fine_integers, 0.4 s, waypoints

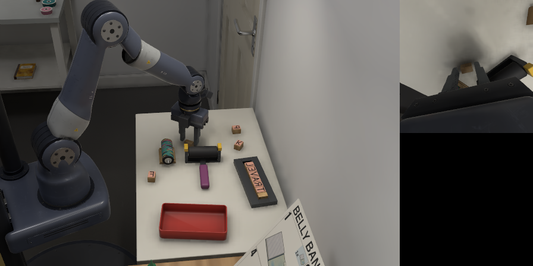R 477 16 30, -1 0 -100, 59 -80 0, 39. Base. Camera -64 -1048 1000, 37 69 -62, 88 -47 1
47689,1601,2972,-29831,-9834,103,3893,0,0,0

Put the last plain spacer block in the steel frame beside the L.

47755,1597,2561,-29835,-9834,91,1593,2,-6,0
